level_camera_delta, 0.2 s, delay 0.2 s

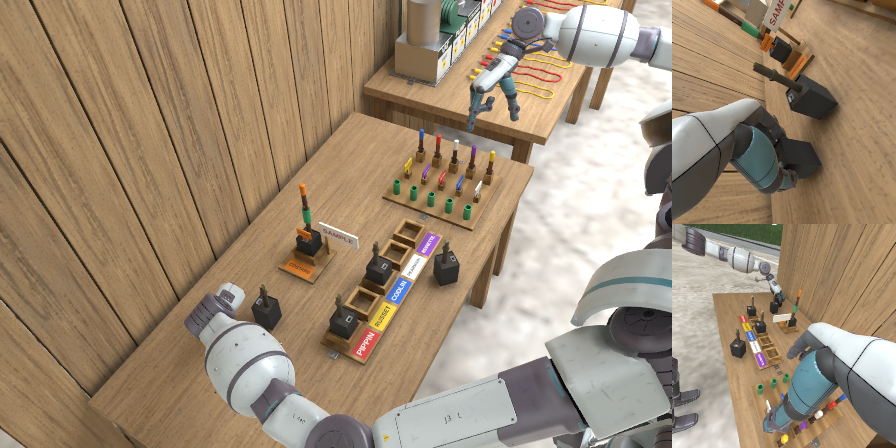R 353 952 1210, 9 94 -33, -97 0 -26, 74, tips 22 -6 153, 21 122 155, 8 54 93. L -378 1183 768, -45 88 14, -31 -1 -95, 45, tips 22 -22 153, 30 -88 154, 6 -89 154. Base. Camera 1242, -5 74 67, 100 7 0

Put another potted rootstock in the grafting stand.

R500500500500500500499t500500500i500500500m500500500 L507437504500496500484t501476495i499517496m500509498 B500500500
